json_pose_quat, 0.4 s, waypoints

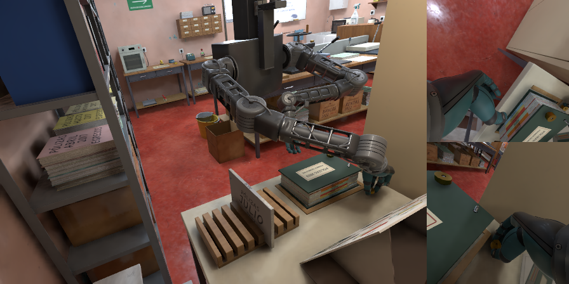R 648 -68 18, 0 0 -100, -1 100 0, 16, tips 15 31 124, 24 63 125, 6 62 124, -10 42 58. L 342 -54 60, 80 -55 -25, 20 -14 97, 41, tips 15 -19 124, 21 -74 125, 4 -75 125, -13 -75 121. Base. Camera 918 -785 569, -78 43 -45, 54 83 -12
{"right": {"position": [0.648, -0.068, 0.018], "rotation": [0.001, 0.003, -1.000, 0.001], "gripper": 0.016, "thumb": [0.015, 0.031, 0.124], "index": [0.024, 0.063, 0.125], "middle": [0.006, 0.062, 0.124], "ring": [-0.010, 0.042, 0.058]}, "left": {"position": [0.342, -0.054, 0.060], "rotation": [0.545, 0.699, 0.366, 0.284], "gripper": 0.041, "thumb": [0.015, -0.019, 0.124], "index": [0.021, -0.074, 0.125], "middle": [0.004, -0.075, 0.125], "ring": [-0.013, -0.075, 0.121]}, "base": [0.000, 0.000, 0.000]}

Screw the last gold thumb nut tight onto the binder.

{"right": {"position": [0.647, -0.068, 0.084], "rotation": [-0.002, 0.001, -1.000, 0.002], "gripper": 0.002, "thumb": [0.017, 0.047, 0.119], "index": [0.023, 0.053, 0.122], "middle": [0.006, 0.057, 0.122], "ring": [-0.010, 0.042, 0.056]}, "left": {"position": [0.342, -0.053, 0.060], "rotation": [0.544, 0.698, 0.368, 0.287], "thumb": [0.015, -0.018, 0.124], "index": [0.021, -0.075, 0.125], "middle": [0.004, -0.076, 0.125], "ring": [-0.012, -0.075, 0.121]}, "base": [0.000, 0.000, 0.001]}
